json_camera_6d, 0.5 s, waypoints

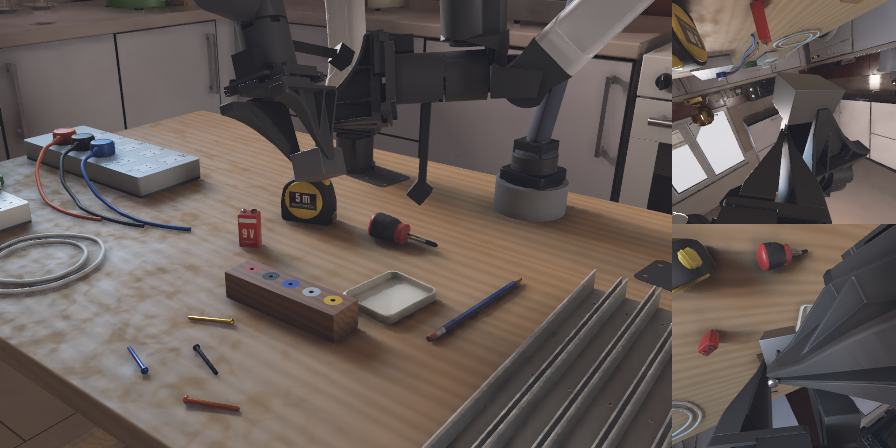R -26 -80 800, 22 98 2, 83 -18 -52, 40. L -19 -120 818, -99 3 12, -12 -3 -99, 3. Camera 377, 0 -92 -39
{"right": {"position": [-0.026, -0.080, 0.800], "rotation": [0.508, -0.130, 0.851, 0.833, -0.177, -0.524], "gripper": 0.040}, "left": {"position": [-0.019, -0.120, 0.818], "rotation": [0.027, 0.999, -0.037, -0.118, -0.033, -0.992], "gripper": 0.003}}

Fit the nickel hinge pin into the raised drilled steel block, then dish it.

{"right": {"position": [-0.026, -0.080, 0.800], "rotation": [0.508, -0.127, 0.852, 0.833, -0.178, -0.524], "gripper": 0.030}, "left": {"position": [-0.019, -0.116, 0.815], "rotation": [0.033, 0.999, -0.038, -0.109, -0.034, -0.993], "gripper": 0.000}}
